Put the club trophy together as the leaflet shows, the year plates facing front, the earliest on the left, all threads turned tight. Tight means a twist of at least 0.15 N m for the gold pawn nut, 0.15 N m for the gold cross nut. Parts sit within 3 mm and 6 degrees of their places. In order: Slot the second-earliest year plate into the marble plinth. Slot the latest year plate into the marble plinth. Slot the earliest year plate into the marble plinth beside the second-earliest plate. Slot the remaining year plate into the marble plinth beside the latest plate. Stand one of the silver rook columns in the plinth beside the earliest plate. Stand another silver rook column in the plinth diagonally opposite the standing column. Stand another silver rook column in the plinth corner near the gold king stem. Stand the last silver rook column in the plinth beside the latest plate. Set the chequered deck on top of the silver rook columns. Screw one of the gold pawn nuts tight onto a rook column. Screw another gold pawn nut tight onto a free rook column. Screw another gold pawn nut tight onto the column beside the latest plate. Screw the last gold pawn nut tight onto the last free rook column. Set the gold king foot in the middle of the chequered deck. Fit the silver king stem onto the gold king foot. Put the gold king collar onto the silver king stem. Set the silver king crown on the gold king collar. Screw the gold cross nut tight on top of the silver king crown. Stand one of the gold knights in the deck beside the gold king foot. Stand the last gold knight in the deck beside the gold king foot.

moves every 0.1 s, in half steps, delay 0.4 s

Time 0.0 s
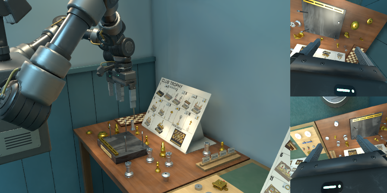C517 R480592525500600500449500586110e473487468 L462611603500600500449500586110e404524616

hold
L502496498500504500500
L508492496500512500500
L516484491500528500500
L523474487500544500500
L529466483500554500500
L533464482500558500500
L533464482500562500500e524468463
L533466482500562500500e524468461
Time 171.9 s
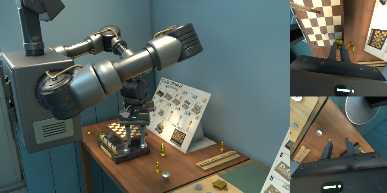C517 R488628512500600501400500505040e530530478 L493636566500600500599500511013e459538609

L504500502500612498500e499476486
L504500502500612500500
L506500502500612500500
L506500502500610498500
L506500500500612498500e501478482
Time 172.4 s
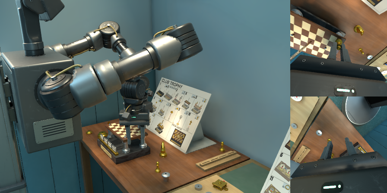C517 R488628512500600501400500505040e530530478 L492636566500600500562500421013e460533606

L506500500500612498500e502490490
L506500500500612498500
L506500498500612498500e500504502
L506500498500614498500e500504502
L504500498500614498500
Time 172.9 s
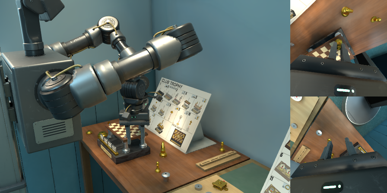C517 R488628512500600500400500505040e530530478 L492636567500600500466500406013e460527602

L504500498500612498500e502502498
L504500498500612500500
L504500496500612500500e502506502
L502500496500614500500
L502500496500606500500e500498498
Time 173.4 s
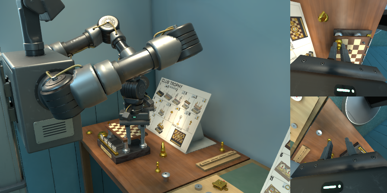C517 R488628512500600500400500505040e530530478 L493636567500600500401500490013e460527601

L502500498500568500500
hold
hold
hold
L500500498500474500511
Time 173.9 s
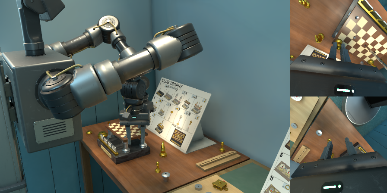C517 R488628512500600500400500505040e530530478 L493636567500600500427500569013e460526601

L500500498500446500500
L500500498500420500500
L502500498500402500500
L502500498498392498500
L502500498498390498500e499518514
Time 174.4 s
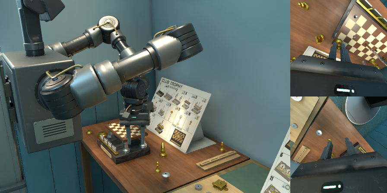C517 R488628512500600500400500505040e530530478 L493636567500600500423500563013e460527601

L498500498500392500500
L500500500500394500500
L500500500500394500500
L498500502500394500500
L498500500500392500500
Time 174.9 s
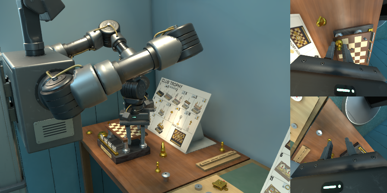C517 R488628512500600501400500505040e530530478 L493636566501600500402501479024e459531605

L500500498500394500500e498514510
L500500498500394500500
L500500500500394500500
L500500500500392498500
L500500502500392498500
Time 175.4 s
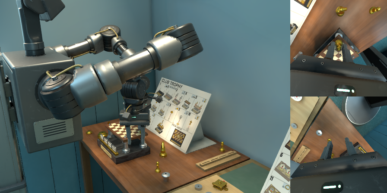C517 R488628512500600500400500505040e530530478 L493636566500600500463500407024e459537608

L500500500500394500500e498512508
L500500500500394500500e500498500
L500500498500392500500e500490498
L500500498500394500500
L500498500500394500500e500500500
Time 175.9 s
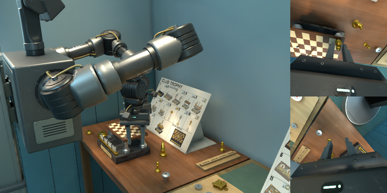C517 R488628512500600500400500505040e530530478 L493636566501600500555500417024e459542611

L500500502498392500500e500496498
L500500500498394500500
L498498498500394500500e500506502
L498500500500392500500e500494498
L500500500500392500500
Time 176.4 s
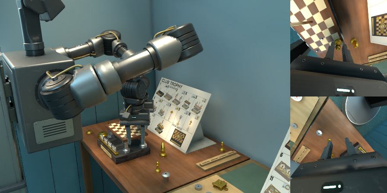C517 R488628512500600500400500505040e530530478 L493636566500600500600500499024e459542610

L500500500500394500500e500508502
L500500500500396500476e500498500
L500500500500414500500e500490498
L500498500500442500500
L500500500500488500500
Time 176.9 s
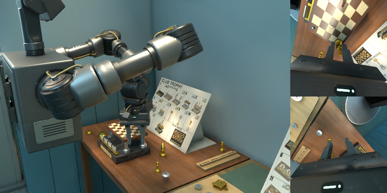C517 R488628512500600501400500505040e530530478 L493636566500600500557500582024e459542611

L500500500500534500500
L500500500500574500500e500482494
L500500500500600500500
L500500500500610500500
L500500502500612500500
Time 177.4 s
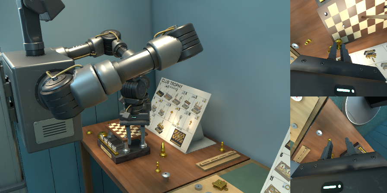C517 R488628512500600500400500505040e530530478 L493636566500600500514500599013e459542610

L500500502500610500500e501476488
L500500502502612500500
L502500502502614500500
L502500504502610500500
L502500504500610500500e499476486
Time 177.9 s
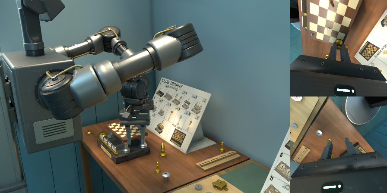C517 R488628512500600501400500505040e530530478 L493636566500600500587500550013e459538609

L504500504500612500500
L504500502502614498500
L504500502502610498500e501476484
L504500502500610498500
L506500502500614500500
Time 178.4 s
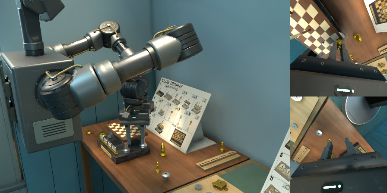C517 R488628512500600501400500505040e530530478 L492636566500600500588500452013e460532605

L506500502502612500500e502496494
L506500500500612498500
L506500500500612498500e500504502
L506500500500612498500
L506500498500612498500e502500496
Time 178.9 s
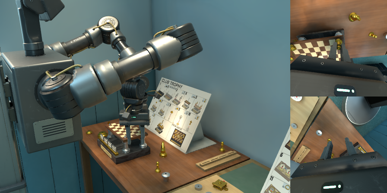C517 R488628512500600500400500505040e530530478 L492636566499600500506500400013e460527602

L506500498500610500500e500502502
L504500498500612500500
L504500498500612498500e500504502
L504500496500612500500
L504500496500614500500
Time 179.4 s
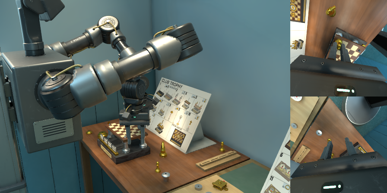C517 R488628512500600500400500505040e530530478 L492636567500600500418500443013e460527601

L502500496500612500500
L502500496500606500500
L502500496500566500500
L500500498500526500500
hold
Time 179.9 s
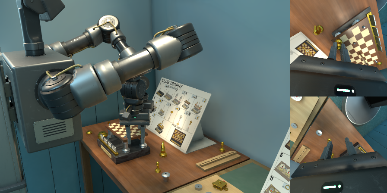C517 R488628512500600500400500505040e530530478 L493636567500600501408500539013e460526600

hold
L500502498498474500523
L500504498498446500500
L500504498500420500500
L500504500500404500500
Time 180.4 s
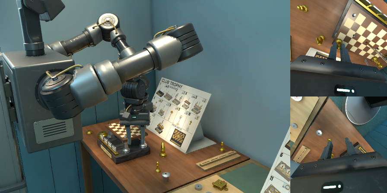C517 R488628512500600500400500505040e530530478 L493636567501600501431500572013e460524598

L500502500500398500500
L500504500500396500500
L500504500500394500500e501518512
L500504500500396500500
L500502500500394498500
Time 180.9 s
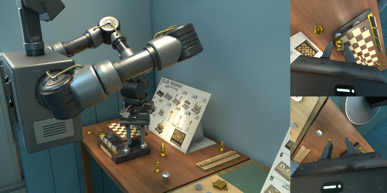C517 R488628512500600501400500505040e530530478 L493637566500600500401500510036e460529602

L500502500500394498500
L500504500500396500500
L500504500498396500500e500520508
L500504498498396500500
L500502500500396500500
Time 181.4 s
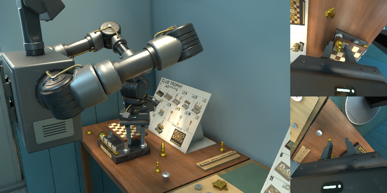C517 R488628512500600501400500505040e530530478 L493638566501600500428501431036e460533605

L500502500500394500500
L500504500500394500500
L498504500500394500500e500518506
L500504500500396500500
L500502500500396500500
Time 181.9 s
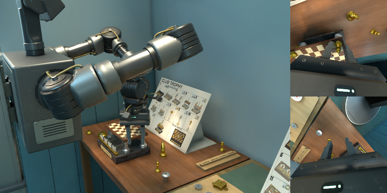C517 R488628512500600501400500505040e530530478 L493639566500600500514500401036e460539608

L500504500500394500500
L500502500500396500500e500502500
L498504500500398500500e502496496
L500502498500410500500
L500504498500424500500
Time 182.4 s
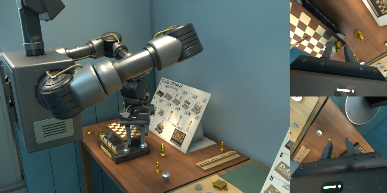C517 R488628512500600501400500505040e530530478 L493640566500600500589500455036e460545611

L500506500500454500500
L500506502
hold
hold
hold
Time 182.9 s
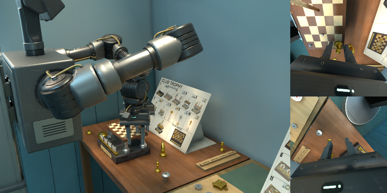C517 R488628512500600501400500505040e530530478 L493641566500600500595500532036e460547611

L500500498500500500492
hold
L500500500
hold
L500500500500500500492
hold
L502500502500500500492
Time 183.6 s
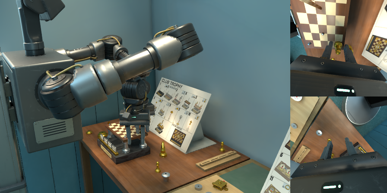C517 R488628512500600500400500505040e530530478 L493641566500600500594500535036e460548611

hold
L502500502500514498500
L502500502500540498500e500486496
L502500502500570500500
L502500502502594500500
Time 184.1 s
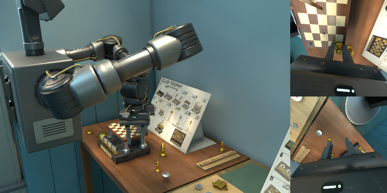C517 R488628512500600501400500505040e530530478 L493641566500600500594500535024e460549611

L502500502502608498500
L504500502502612498500e503476488
L504500502500612500500
L504500502500614500500
L504500500500604498500
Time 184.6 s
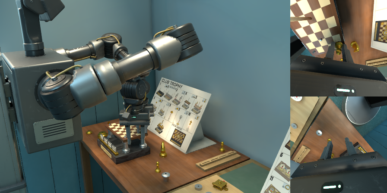C517 R488628512500600501400500505040e530530478 L493641566500600500600500491024e460546610

L502500498500588498500e501478488
L500498498500560500500
L498498498500528500500
hold
hold
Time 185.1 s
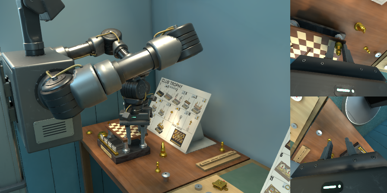C517 R488628512500600500400500505040e530530478 L493641567500600500548500412024e460541608

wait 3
L502498498
hold
hold
L502498498500516500500
L502498498500532500500
L500498498500548500500
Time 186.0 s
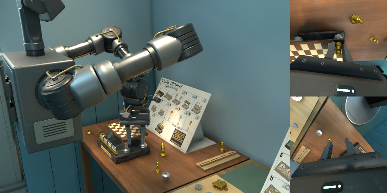C517 R488628512500600500400500505040e530530478 L493642566500600500523500403024e461538607

L500498498500556500500
L500498500500554500500
L500498500500544500500
L500498500500526500500
hold
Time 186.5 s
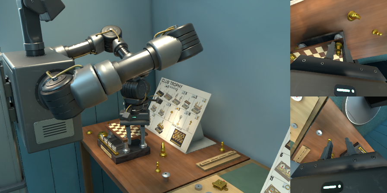C517 R488628512500600500400500505040e530530478 L493641566500600500498500400024e461538606

hold
hold
hold
L498498500500500500513
hold
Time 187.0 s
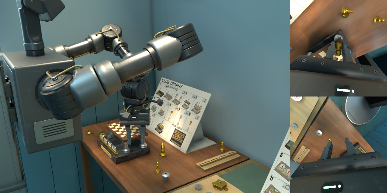C517 R488628512500600500400500505040e530530478 L493641566500600500473500404024e461536605

hold
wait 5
L500500500
hold
hold
L500502500
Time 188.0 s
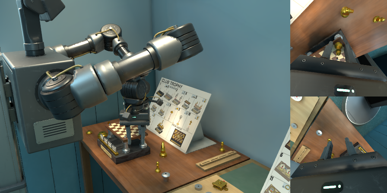C517 R488628512500600500400500505040e530530478 L493641566500600500473500404037e461536605

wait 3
R510510508500506500500 L500484500
R525524517500516500497 L500466500
R543542530500528500500 L500444500500494500500
R560556541500540500500 L500434500500486500500e482448499
R568564547500544500500 L502450502500466500500
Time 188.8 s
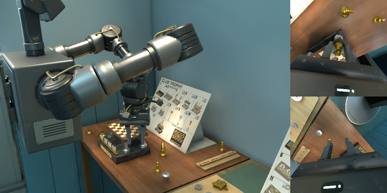C517 R488628512500600501400500506040e530530478 L493641566500600500473500404037e461536605

R568564547500544500500 L506472502500448500500
R552548538502534498500 L508488504500438500500
R535532524502522498500 L512492505500436500500
R517514511 L514494505500438500500
R504504504500504500500 L518494505500436500500
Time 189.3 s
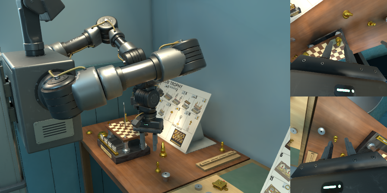C517 R504643523499600500408499539037e533544478 L494628566501600500496500400037e457527606

L522496507500436500500
L526498509500438500500e506508496
L531500513500438500500
L535500512500438500500
L537502512500436500500
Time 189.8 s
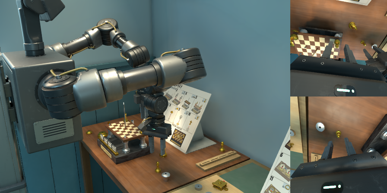C517 R508647526500600500413500549037e533548479 L498626568500600500547500412037e458529607

L535504514500436500500
L533504513500436498500
L531504511500438498500
L531502511500438500500
L529502511500436500500e511508483
